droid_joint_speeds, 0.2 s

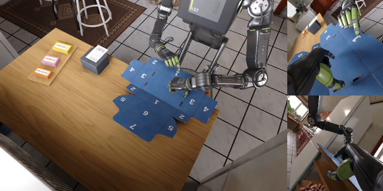R joints -29 16 -11 119 96 -45 -91, 273 -20 24, 35 68 -65, 30 57 76, 30, tips 15 15 125, 15 78 126, 6 43 74, -10 40 66, -21 40 59. L joints 36 28 -44 101 70 -80 -44, 412 58 36, 2 0 -100, 2 100 0, 54, tips 15 0 124, 15 -94 125, 6 -44 75, -10 -41 66, -22 -39 60. Torso joints 403. Base. Camera 981 212 918, -44 -28 -85, -54 84 0

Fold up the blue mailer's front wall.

[-0.01, -0.06, 0.02, -0.16, 0.16, -0.06, -0.23, 0.69, 0.000, 0.000, 0.000, 0.000, 0.000, 0.000, 0.000, 0.000, 0.000, 0.000, 0.000, 0.000, 0.000, 0.000, 0.000, -0.17, 0.05, -0.05, 0.12, -0.24, 0.26, -0.09, 0.43, 0.000, 0.000, 0.000, 0.000, 0.000, 0.000, 0.000, 0.000, 0.000, 0.000, 0.000, 0.000, 0.000, 0.000, 0.000, 0.000, 0.000, 0.000, 0.00]
